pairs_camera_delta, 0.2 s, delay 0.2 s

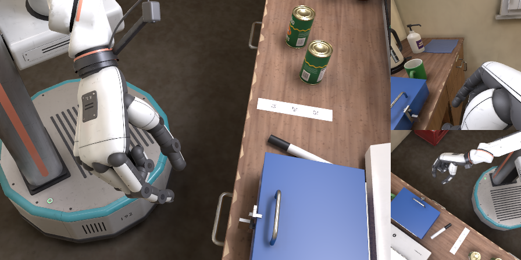R -40 76 629, 59 61 53, -28 77 -58, 22, tips 22 34 176, 22 93 177, 9 61 103, -14 57 92, -30 56 83. Camera 671, 2 -59 -80

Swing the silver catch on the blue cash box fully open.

position x=+23 y=+38 z=+8 rotation rx=-2.8 ry=+5.0 rz=-7.6 grip=-5 thumb thumb_x=+0 thumb_y=+7 thumb_z=-1 index index_x=+0 index_y=-4 index_z=-1 middle middle_x=+0 middle_y=+0 middle_z=-2 ring ring_x=+0 ring_y=+1 ring_z=-2 little little_x=+0 little_y=+1 little_z=-1
